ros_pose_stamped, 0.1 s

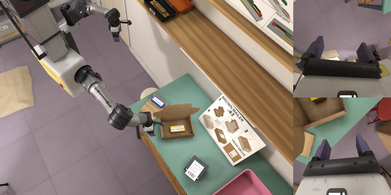R 146 -641 145, 10 -31 -95, -75 -64 13, 71. L 445 -32 416, 1 -7 -100, -77 -63 3, 94. Base. Camera -250 -980 1594, 34 33 -88, 67 -74 -2
right_pose: {position: {x: 0.1464, y: -0.6409, z: 0.1447}, orientation: {x: 0.900, y: -0.404, z: 0.110, w: 0.122}}
right_gripper: {position: 0.0715}
left_pose: {position: {x: 0.4451, y: -0.0324, z: 0.4159}, orientation: {x: 0.903, y: -0.427, z: 0.020, w: 0.027}}
left_gripper: {position: 0.0940}
base: {forward: 0.0000, left: 0.0000, turn_left: 0.000}

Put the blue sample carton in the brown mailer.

right_pose: {position: {x: 0.1491, y: -0.5905, z: 0.1355}, orientation: {x: 0.876, y: -0.452, z: 0.110, w: 0.131}}
right_gripper: {position: 0.0745}
left_pose: {position: {x: 0.4454, y: -0.0322, z: 0.4157}, orientation: {x: 0.903, y: -0.427, z: 0.020, w: 0.026}}
base: {forward: -0.0001, left: -0.0002, turn_left: 0.000}
